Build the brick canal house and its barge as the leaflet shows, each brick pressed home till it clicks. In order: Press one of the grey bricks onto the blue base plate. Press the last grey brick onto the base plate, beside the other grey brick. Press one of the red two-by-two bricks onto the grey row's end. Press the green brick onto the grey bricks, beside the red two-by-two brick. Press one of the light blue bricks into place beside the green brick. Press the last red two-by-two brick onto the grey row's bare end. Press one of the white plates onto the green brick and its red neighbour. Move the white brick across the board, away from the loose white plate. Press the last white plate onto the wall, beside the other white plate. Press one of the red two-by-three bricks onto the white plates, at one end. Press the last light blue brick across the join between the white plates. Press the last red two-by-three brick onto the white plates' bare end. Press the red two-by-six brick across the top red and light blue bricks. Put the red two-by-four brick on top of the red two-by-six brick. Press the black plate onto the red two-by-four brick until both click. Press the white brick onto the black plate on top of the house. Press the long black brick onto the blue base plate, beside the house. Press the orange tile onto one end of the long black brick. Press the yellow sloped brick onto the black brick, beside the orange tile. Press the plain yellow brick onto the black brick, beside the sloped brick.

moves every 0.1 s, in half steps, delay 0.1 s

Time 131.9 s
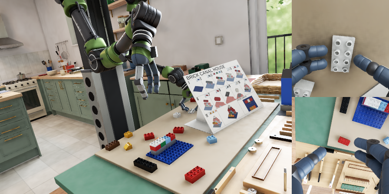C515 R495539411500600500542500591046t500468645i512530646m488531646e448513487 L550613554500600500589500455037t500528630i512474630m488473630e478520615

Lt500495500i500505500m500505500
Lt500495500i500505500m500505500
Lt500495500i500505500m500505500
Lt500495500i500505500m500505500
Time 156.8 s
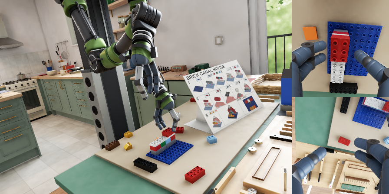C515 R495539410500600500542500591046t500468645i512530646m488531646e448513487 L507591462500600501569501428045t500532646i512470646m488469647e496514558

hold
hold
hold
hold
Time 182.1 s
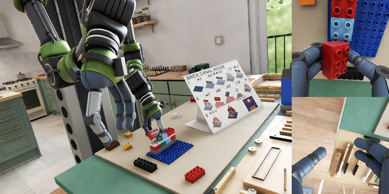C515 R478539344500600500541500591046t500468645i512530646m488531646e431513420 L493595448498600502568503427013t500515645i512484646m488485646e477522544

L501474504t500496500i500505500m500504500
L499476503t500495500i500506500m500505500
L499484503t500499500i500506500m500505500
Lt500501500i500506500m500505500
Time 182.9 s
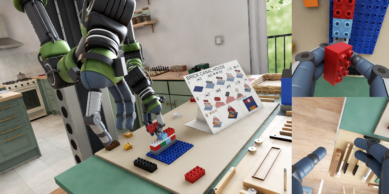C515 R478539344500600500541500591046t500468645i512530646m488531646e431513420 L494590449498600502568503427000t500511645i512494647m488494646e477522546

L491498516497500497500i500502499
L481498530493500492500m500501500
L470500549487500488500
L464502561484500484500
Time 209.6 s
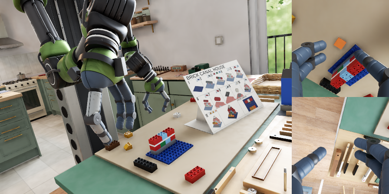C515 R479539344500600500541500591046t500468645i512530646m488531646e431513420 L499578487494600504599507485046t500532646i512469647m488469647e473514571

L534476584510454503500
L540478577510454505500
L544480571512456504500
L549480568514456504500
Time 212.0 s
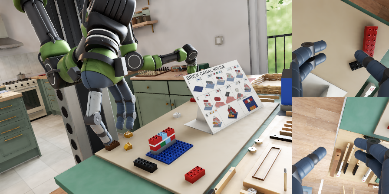C515 R479539344500600500541500591046t500468645i512530646m488531646e431513420 L561583582491599506541498591046t500532646i512469647m488469647e476523531

L550544612493486486500
L541552587493488487500
L525556555
L512546523
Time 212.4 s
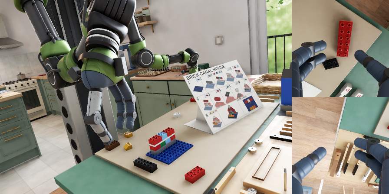C515 R479539344500600500541500591046t500468645i512530646m488531646e431513420 L569591600498600500532500595046t500532646i512469647m488469647e490522538

L503526508
hold
L500500500499500498500
hold
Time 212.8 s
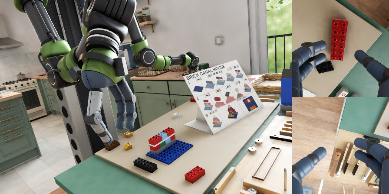C515 R479539344500600500541500591046t500468645i512530646m488531646e431513420 L570596601500600500532500595046t500532646i512469647m488469647e493522540

hold
L498498501
L497516499
L496548495
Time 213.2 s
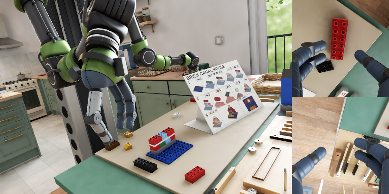C515 R479539344500600500541500591046t500468645i512530646m488531646e431513420 L570596601500600500532500595046t500532646i512469647m488469647e493522541

L495572493
L496576495
L497560499
hold
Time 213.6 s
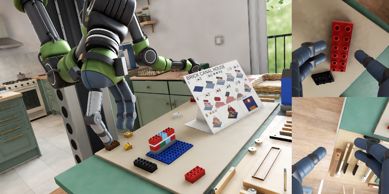C515 R479539344500600500541500591046t500468645i512530646m488531646e431513420 L570608600500600500532500595046t500532646i512469647m488469647e495521542

hold
hold
hold
hold
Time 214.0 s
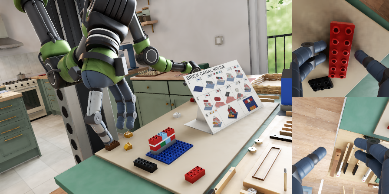C515 R479539344500600500541500591046t500468645i512530646m488531646e431513420 L570610601500600500532500595046t500532646i512469647m488469647e496521543

hold
L496498501
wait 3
Lt500496500i500505500m500505500
Lt500495500i500506500
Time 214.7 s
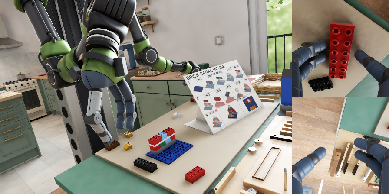C515 R479539344500600500541500591046t500468645i512530646m488531646e431513420 L570610601500600500532500595046t500532646i512469647m488469647e496521543

Lt500495500m500505500
Lt500495500i500506500m500505500
Lt500495500i500506500m500505500
Lt500495500i500506500m500505500
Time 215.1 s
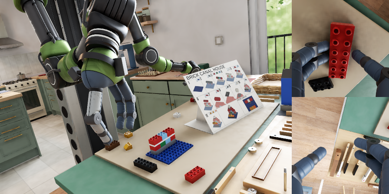C515 R479539344500600500541500591046t500468645i512530646m488531646e431513420 L570610601500600500532500595035t500527646i512475647m488475647e496521543

Lt500495500i500506500m500505500
Lt500499500i500502500m500501500
Lt500490496i500508497m500508497
Lt500480492i500516494m500515495
Lt500474488i500521491m500520492
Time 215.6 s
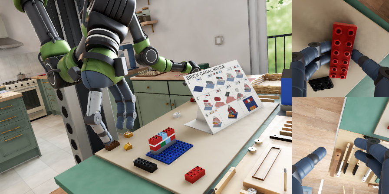C515 R479539344500600500541500591046t500468645i512530646m488531646e431513420 L570610601500600500532500595028t500524646i512479647m488478647e496521543

hold
L497494499t500476490i500521492m500520493
L497470499m500520492
L496442495i500522491
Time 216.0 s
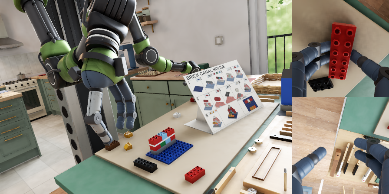C515 R479539344500600500541500591046t500468645i512530646m488531646e431513420 L570610601500600500532500595025t500521644i512479647m488479646e496521543

L488414477503498501500
L476402451506496504500
L464408421510494509500
L459420400512492511500
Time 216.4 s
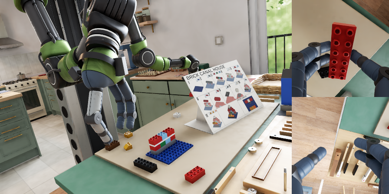C515 R479539344500600499541501591046t500468645i512530646m488531646e431513420 L568598597499600501531499595025t500521644i512479647m488479646e490522538

L453432389513492512500
L452436388513492512500
L452438388513492512500
L450438388512490511500
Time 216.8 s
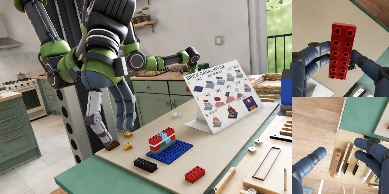C515 R479539344500600500541500591046t500468645i512530646m488531646e431513420 L561585579492599509527493596025t500521644i512479647m488479646e478523531

L450440386512492511500
L448442387510496511500
L445448386508504512500
L439452386506510511500
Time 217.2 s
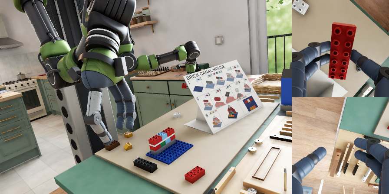C515 R479539344500600500541500591046t500468645i512530646m488531646e431513420 L552574559486598517524487596025t500521644i512479647m488479646e470523531

L434458385501518510500
L429464387497526510500
L425472389493536509500
L422478392488544508500
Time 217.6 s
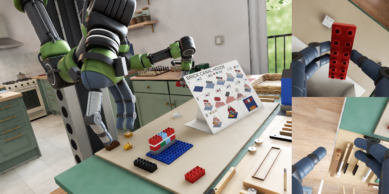C515 R479539344500600500541500591046t500468645i512530646m488531646e431513420 L541566539482596521533486593025t500521644i512479647m488479646e463522536

L419484395484550508500
L418490399481556507500
L418496406480560505500
L421502413480562503500
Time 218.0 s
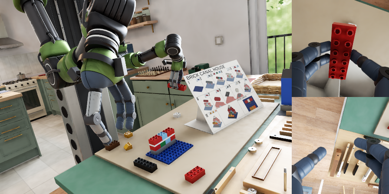C515 R478539344500600500541500591046t500468645i512530646m488531646e431513420 L528563521484597519559494580025t500521644i512479647m488479646e457520547

L425506420481564500500
L427508424481564500500
L427508426480564498500
L429508425482562498500
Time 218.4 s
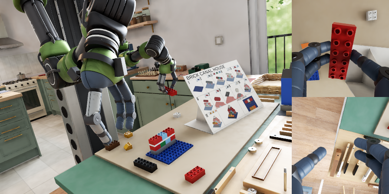C515 R478539344500600500541500591046t500468645i512530646m488531646e431513420 L515563506490599514585501553025t500521644i512479647m488479646e459516561

L432510426484564497500
L438516424485564499500
L445524422487564500500
L454530418489564500500
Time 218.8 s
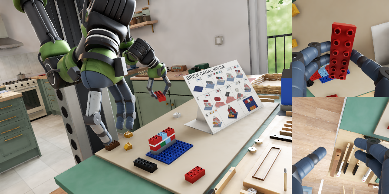C515 R479539344500600500541500591046t500468645i512530646m488531646e431513420 L504565493496600507599503517025t500521644i512479647m488479646e470515570

L466538416491566499500
L478546414492566501500t500477491m500521492
L491554414494564502500
L499562413496564501500
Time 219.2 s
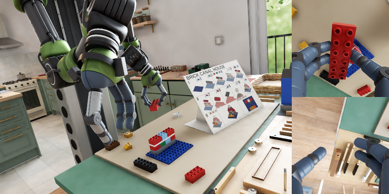C515 R479539344500600500541500591046t500468645i512530646m488531646e431513420 L497571478498600504597502478025t500521644i512479647m488479646e476517566

L508568413497564503500
L513570415497564503500
L515562427497554503500
L512552443496542501500
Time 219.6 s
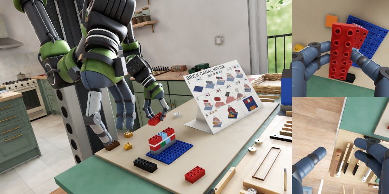C515 R479539344500600500541500591046t500468645i512530646m488531646e431513420 L498583463498600504582504442025t500522644i512480647m488479646e475520556

L507534466496526501500
hold
hold
hold
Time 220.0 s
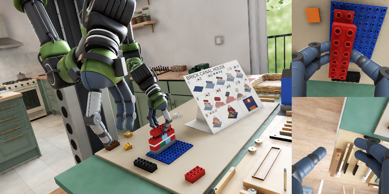C515 R479539344500600500541500591046t500468645i512530646m488531646e431513420 L500590455497600503569504427025t500522644i512480647m488479646e475521551

hold
hold
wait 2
L499500503
hold
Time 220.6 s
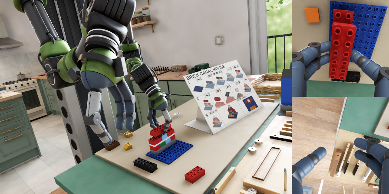C515 R479539344500600500541500591046t500468645i512530646m488531646e431513420 L500590455497600502569504427025t500522644i512480647m488479646e475521551

hold
L499504504501496497500
L498510507501494497500
L498512507
hold
